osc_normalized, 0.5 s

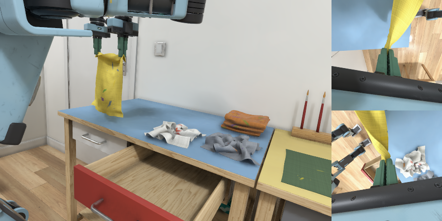R 415 -104 1075, 1 0 -100, 95 -31 1, 2. L 498 133 1078, 0 -1 -100, -95 32 0, 3. Base. Camera -199 -667 1058, 85 47 -23, 50 -86 9

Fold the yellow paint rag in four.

[-0.021, 0.009, 0.056, -0.001, 0.001, -0.022, 1.00, -0.008, 0.012, 0.053, -0.001, -0.002, -0.012, 0.90, 0.000, 0.000, 0.000]
